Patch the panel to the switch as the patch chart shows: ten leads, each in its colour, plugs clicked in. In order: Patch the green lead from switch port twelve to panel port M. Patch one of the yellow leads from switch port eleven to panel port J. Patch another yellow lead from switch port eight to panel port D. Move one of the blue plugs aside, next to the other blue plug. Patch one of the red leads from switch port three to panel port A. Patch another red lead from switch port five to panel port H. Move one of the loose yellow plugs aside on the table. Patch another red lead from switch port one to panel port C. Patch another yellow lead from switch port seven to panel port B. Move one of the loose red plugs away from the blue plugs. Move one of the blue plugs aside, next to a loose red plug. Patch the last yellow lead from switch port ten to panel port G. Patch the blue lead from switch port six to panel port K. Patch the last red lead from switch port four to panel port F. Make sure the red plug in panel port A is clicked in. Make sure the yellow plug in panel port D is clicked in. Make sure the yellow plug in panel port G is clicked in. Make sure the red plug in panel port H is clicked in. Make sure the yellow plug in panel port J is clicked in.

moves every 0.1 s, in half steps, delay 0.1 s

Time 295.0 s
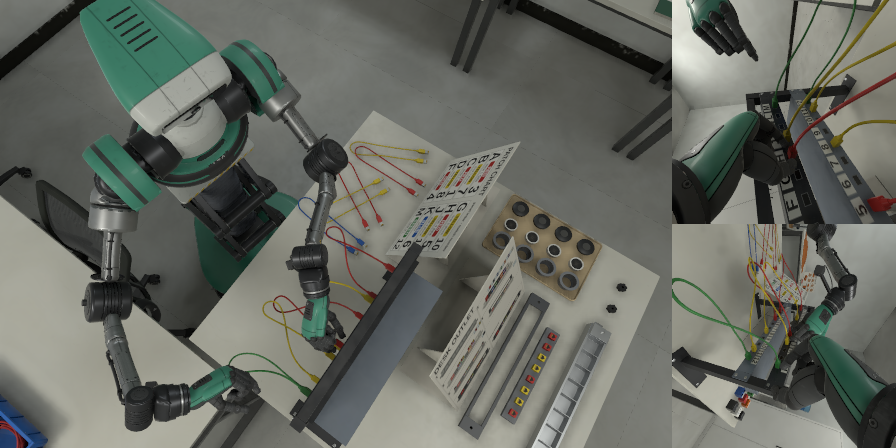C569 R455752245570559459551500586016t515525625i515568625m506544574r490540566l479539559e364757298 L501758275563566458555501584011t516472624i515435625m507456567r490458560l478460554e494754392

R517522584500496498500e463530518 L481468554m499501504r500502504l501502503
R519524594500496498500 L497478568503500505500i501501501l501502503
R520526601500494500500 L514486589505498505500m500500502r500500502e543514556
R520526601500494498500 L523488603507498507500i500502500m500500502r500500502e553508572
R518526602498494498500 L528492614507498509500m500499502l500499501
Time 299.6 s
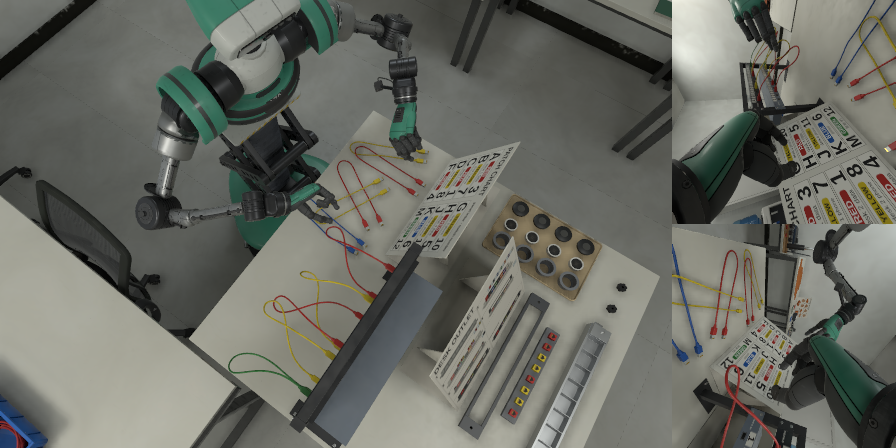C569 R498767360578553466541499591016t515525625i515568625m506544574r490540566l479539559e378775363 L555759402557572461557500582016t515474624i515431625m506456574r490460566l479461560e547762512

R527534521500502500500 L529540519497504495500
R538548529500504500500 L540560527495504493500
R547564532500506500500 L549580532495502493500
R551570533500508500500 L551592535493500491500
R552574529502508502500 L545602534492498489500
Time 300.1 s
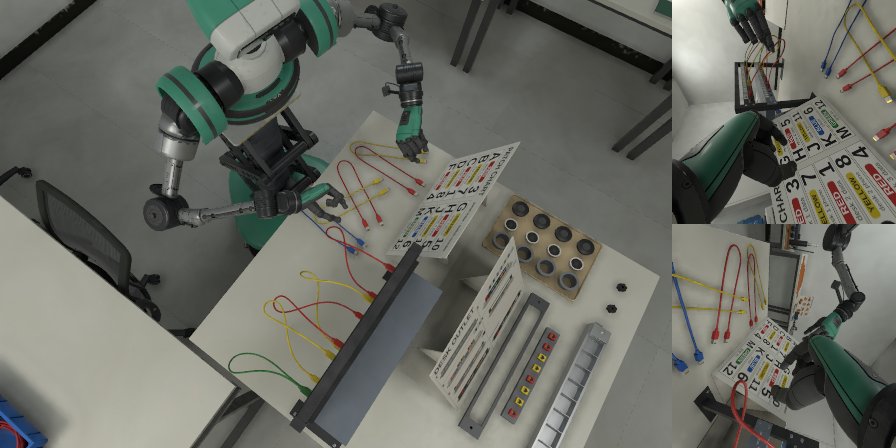C569 R505777365577553464543500590016t515525625i515568625m506544574r490540566l479539559e383779365 L563771406559569458558500581016t515474624i515431625m506456574r490460566l479461560e543762524

R548572526502510502500 L535606534490494486500
R545570522502510502500 L524606538492488487500
R545572522502512502500 L517604543492484487500e447534536
R547570520502512502500e540540543 L506598548494478489500
R547570522502514502500 L501592553495474493500
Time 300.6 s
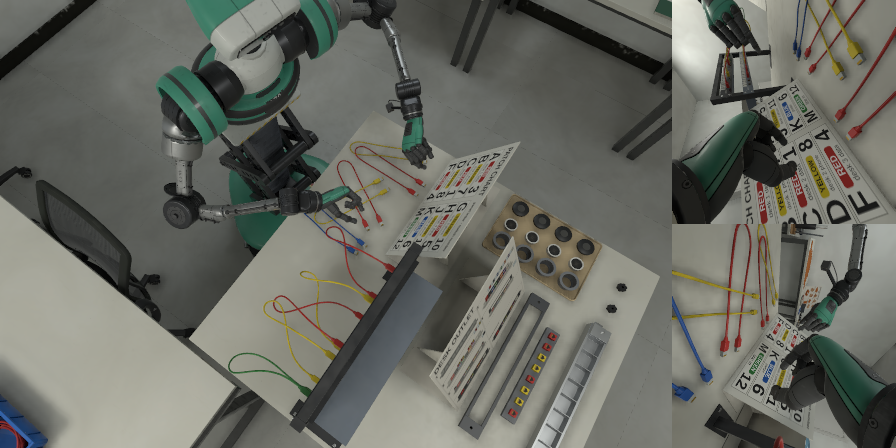C569 R518795371572555458550499586016t515525625i515568625m506544574r490540566l479539559e392788372 L572796416568559458553500585016t515474624i515431625m506456574r490460566l479461560e533763537

R547570522502514502500 L493578556499468496500
R545568524503512505500 L489568557500466500500
R541560523503512505500 L483552552502464502500
R536548518502510502500 L485540544503468505500
R526536514502508502500 L487526530501476504500
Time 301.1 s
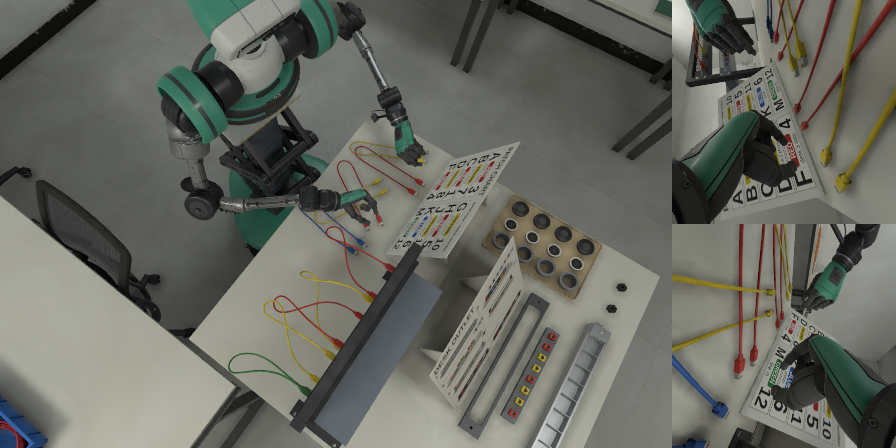C569 R529812376566558452559499581016t515525625i515568625m506544574r490540566l479539559e403796383 L570815430578557475530501596016t515474624i515431625m506456574r490460566l479461560e508781541

R515522507 L491516519502484502500
R508512503 L494508509
R502504500
hold
hold
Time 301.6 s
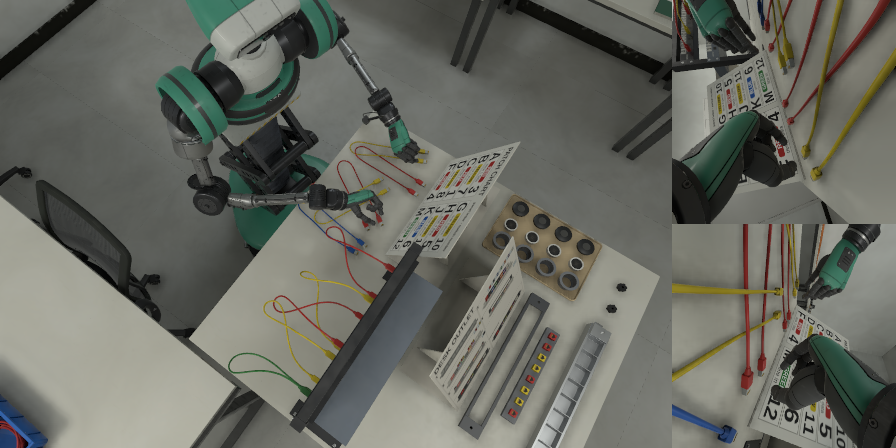C569 R533818378564559450562499578016t515525625i515568625m506544574r490540566l479539559e407798387 L568820435580559486518500598016t515474624i515431625m506456574r490460566l479461560e497786540

hold
L504504499
L509512497
L515522496
L517528497500502500500
L514530498
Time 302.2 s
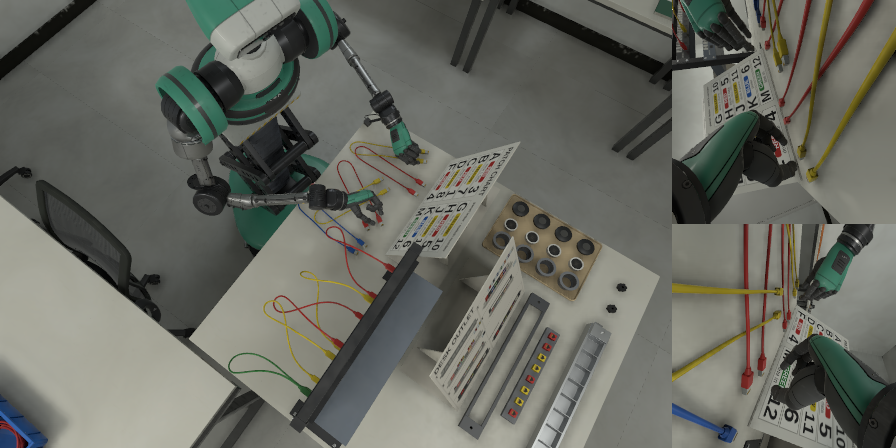C569 R533818378564559450562499578016t515525625i515568625m506544574r490540566l479539559e406798387 L570823434580559486518500598016t515474624i515431625m506456574r490460566l479461560e498787539

L508528499
L502520498
L500512498
hold
L500502502
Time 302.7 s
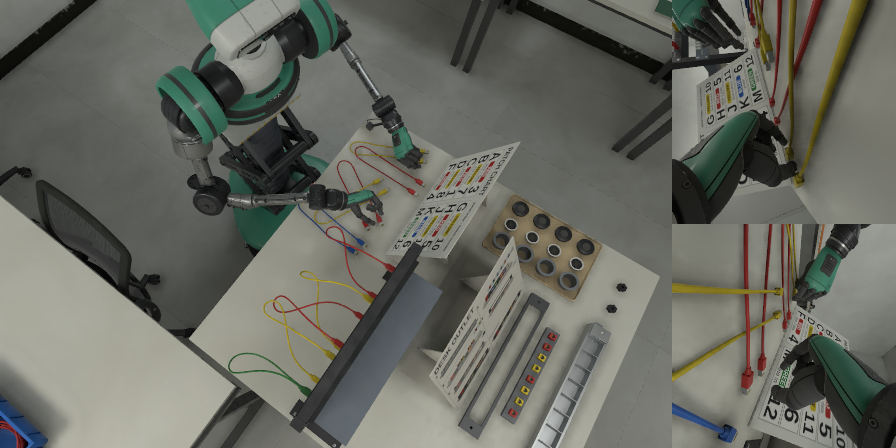C569 R533818378564559450562499578016t515525625i515568625m506544574r490540566l479539559e406798387 L572828434580559485518500598016t515474624i515431625m506456574r490460566l479461560e499787538

hold
Lt500496500i500504500
L500500500
Li500504500
Lt500497500i500505500
Lt500497500
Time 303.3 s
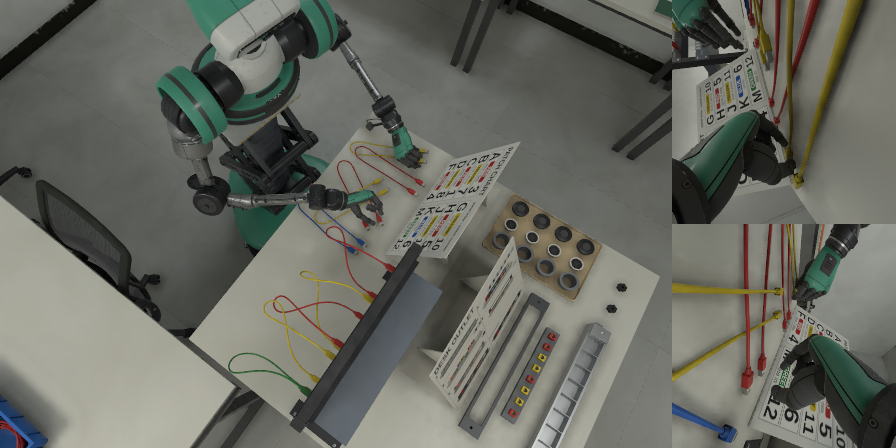C569 R533818378564559450562499578016t515525625i515568625m506544574r490540566l479539559e406798387 L572828434580559485518500598011t515471624i515434625m506456574r490460566l479461560e499787538

Li501505500
Lt501497500i501506500
Lt500497500i501506500
Lt500497501i501507500
Lt500497500i501508499
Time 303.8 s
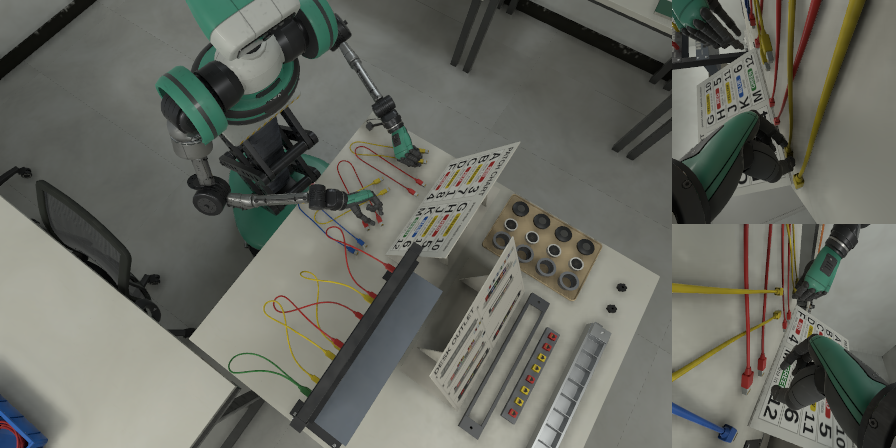C569 R533818378564559450562499578016t515525625i515568625m506544574r490540566l479539559e406798387 L572828434580559485519500598004t515467624i515439626m506456574r490460566l479461560e499787538

Lt500497499i501507498
Lt501489496i502513495m500500497r500500497l500499498
Lt502482493i503518492l501500497
Lt502482493i503518492m500500497r500500497l501500497
L500498500t502481493i503520492m500500497r500500497l501499497
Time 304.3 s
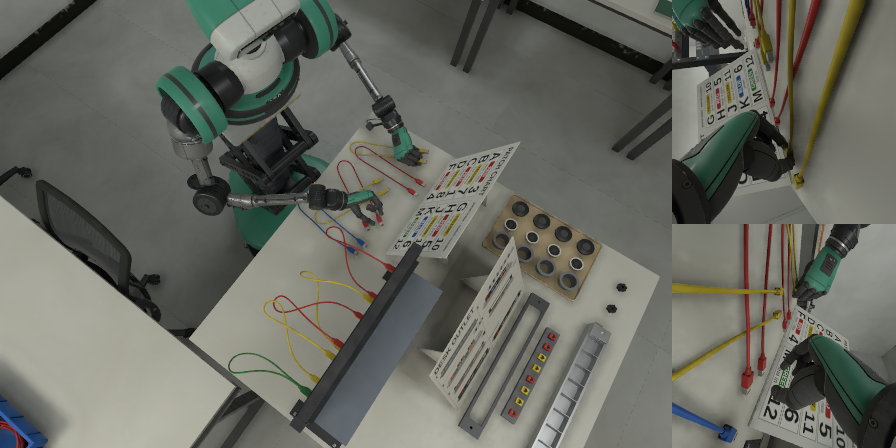C569 R533818378564559450562499578016t515525625i515568625m506544574r490540566l479539559e406798387 L572828434580559485518500598002t515466624i516442626m506456572r490460564l479461558e499787538

L498490498t502482494m500500497r500500497l501500497
L495478495t502485495i503517494m500500497r500500497l500500498
L491466490500502500500t501490497i502511496m500500497r500500497l500500498
L490466488500506500500t501492498i502509497m500500497l500500498
L488474486500512500500m500500497r500499497l500499498e522484512
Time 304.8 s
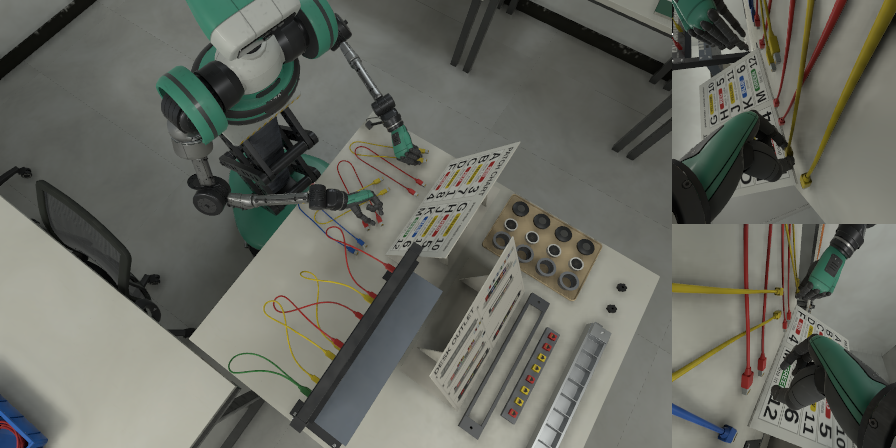C569 R533818378564559450562499578016t515525625i515568625m506544574r490540566l479539559e406798387 L571825433579559485519500598002t515466624i516442626m506456568r490460560l479461554e500787538

L486484486500522500500m500500497
L483488481500530500500m500500497l500499499
L479492478500534500500t501490497i501510497m500499498r499499499l500499499
L476496474500536500500t502488496i502512496
L472502471500530500500t502486495i502514495r499499499l500499499
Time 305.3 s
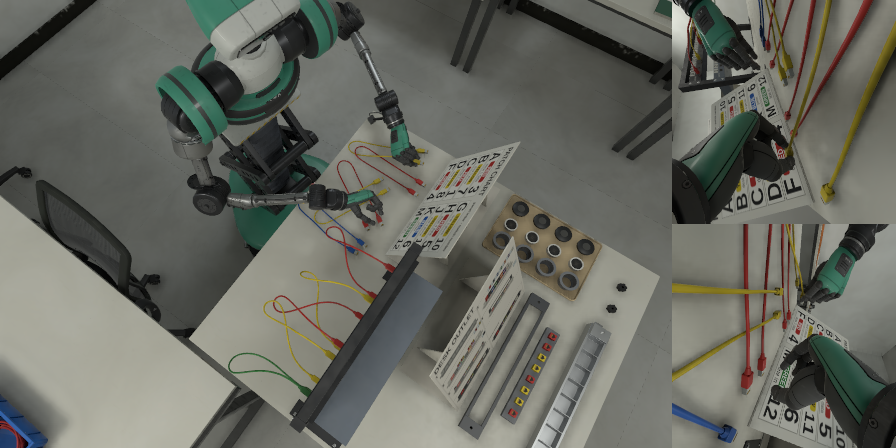C569 R533818378564559450562499578016t515525625i515568625m506544574r490540566l479539559e406798387 L567820429575559470537500593003t515466624i516442626m507455564r490459557l479459552e512778542

L471508467500522502500t502485495i502516494m500500499r500499499
L467512464500514502500t502487496i502514495
L469514465t501492498i501509497r500499499
L473512469
L479510478r500499500
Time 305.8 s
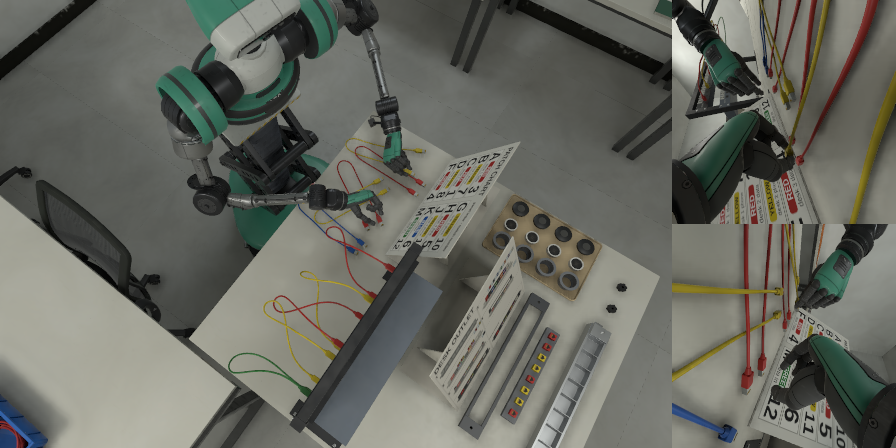C569 R533818378564559450562499578016t515525625i515568625m506544574r490540566l479539559e406798387 L559822420569559458552500585002t515466624i516442626m507455563r490458556l478458551e521774540

L488504488
L495502495t502491497
hold
hold
hold
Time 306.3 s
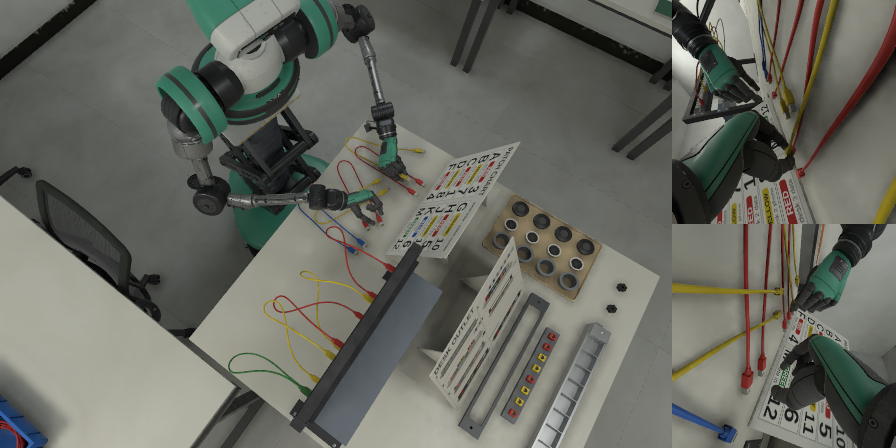C569 R533818378564559450562499578016t515525625i515568625m506544574r490540566l479539559e406798387 L556824417569559458552500585003t515466624i516442626m507455562r490457556l478458551e519778537

hold
L500502500
L500508502
L500514502
L500518502
L502514500
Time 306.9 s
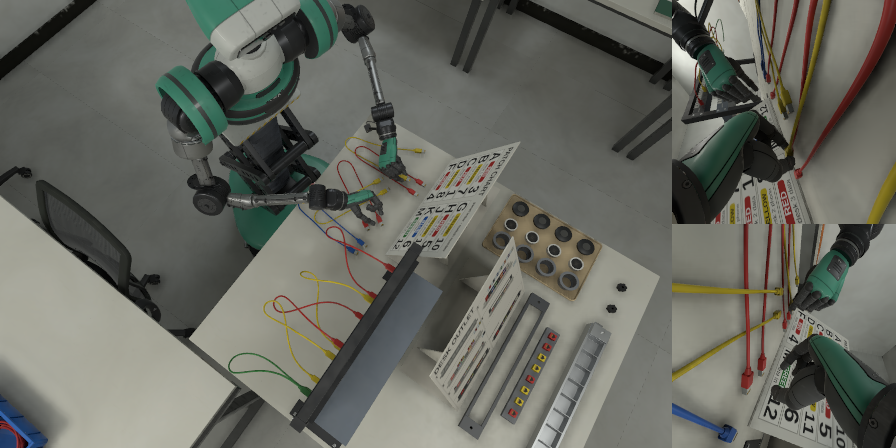C569 R533818378564559450562499578016t515525625i515568625m506544574r490540566l479539559e406798387 L556825417569559458553500585003t516466624i516442626m507455562r490457556l478458551e519778537

L502510500t501493498i501507498
Lt500498499i500502499
L498502500t500501500i500499500
Lt500501500i500499500
Lt500502500i500498500
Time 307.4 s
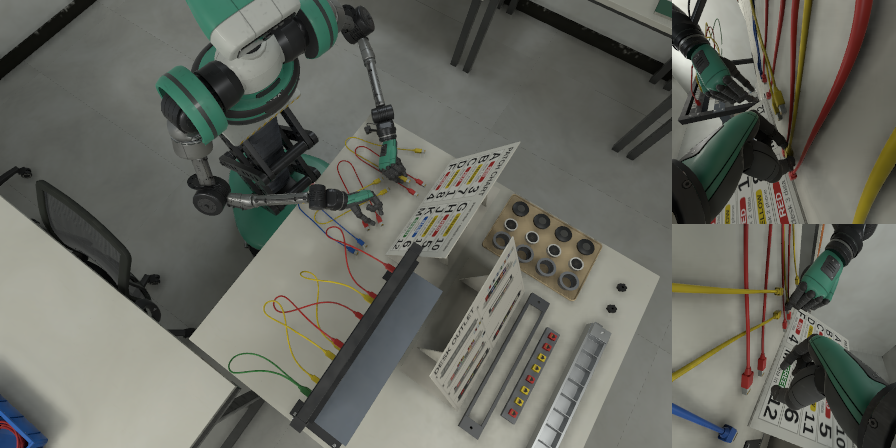C569 R533818378564559450562499578016t515525625i515568625m506544574r490540566l479539559e406798387 L556827417569559458553500585004t515467624i516441626m507455562r490457556l478458551e518779537

Lt500502500i499498500
Lt500505500i499493500m500500502r500501501l500501501
Lr500500503
Lt500502500m500501507r500501504l501502505
Li500499499m500503506r500501503l501501504
